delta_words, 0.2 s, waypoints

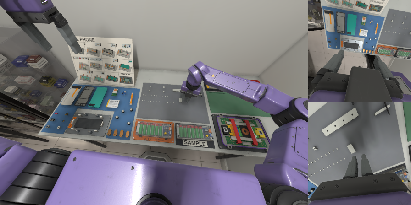R 192 520 349, 0 100 -1, 93 0 -38, 15. L -300 184 327, 0 100 0, 99 0 -12, 94. Base. Head 7 58. Camera 1383, 0 85 53, 100 0 0

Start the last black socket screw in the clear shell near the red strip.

R right 38 down 1 away 56 ccw 29 L right 0 B500500500
